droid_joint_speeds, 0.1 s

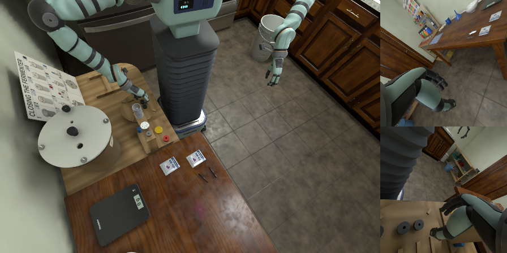R joints 47 87 -120 119 -68 -21 133, 204 -333 67, 0 0 -100, 65 76 0, 42, tips 13 12 104, 17 66 105, 3 67 105. L joints 62 86 -87 125 49 -45 78, 411 288 223, 0 0 -100, -97 26 0, 32, tips 13 -17 104, 17 -61 105, 3 -62 105. Torso joints 355. Base. Camera 788 -346 868, -38 23 -90, 38 92 7

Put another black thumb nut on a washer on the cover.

[-0.23, -0.34, 0.10, -0.37, -0.56, 0.03, 0.26, 0.48, 0.000, 0.000, 0.000, 0.000, 0.000, 0.000, 0.000, 0.000, 0.000, 0.00, 0.00, 0.00, 0.00, 0.00, 0.00, 0.00, 0.59, 0.000, 0.000, 0.000, 0.000, 0.000, 0.000, 0.000, 0.000, 0.000, 0.000, 0.000, 0.000, 0.00]
